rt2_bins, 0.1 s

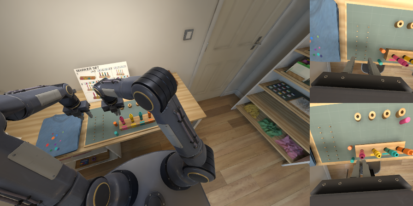R 442 107 204, 1 0 -100, 1 -100 0, 6. L 471 297 200, 0 -1 -100, 1 -100 1, 40. Base. Camera 45 -19 759, 59 -17 -79, -28 -96 0

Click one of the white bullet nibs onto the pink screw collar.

0 129 127 124 128 128 128 254 128 128 128 128 128 128 163 128 128 128
